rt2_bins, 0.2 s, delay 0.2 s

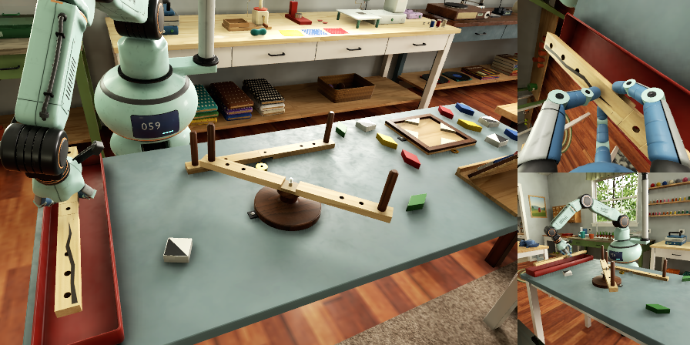R 392 -240 864, -62 -1 -79, 79 -1 -62, 26, tips 0 -14 143, 23 10 145, -23 10 145. Base. Camera 1099 -121 1371, -74 35 -58, 39 92 6

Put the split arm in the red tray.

0 130 129 112 129 127 128 236 128 128 128 128 128 128 128 128 128 128 128 128
